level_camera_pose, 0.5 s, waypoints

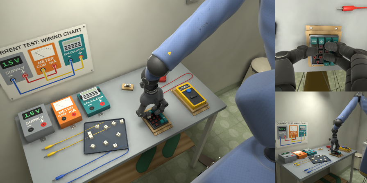R 76 909 689, 7 100 5, 88 -9 47, 14, tips 0 -19 159, 15 18 161, -15 17 160. Camera 954, 0 74 68, 100 -1 0
R519727422507600505588491547014t500500500i500500500m500500500

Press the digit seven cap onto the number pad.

R519730423508600505588491547014t500499500i500499500m500499500
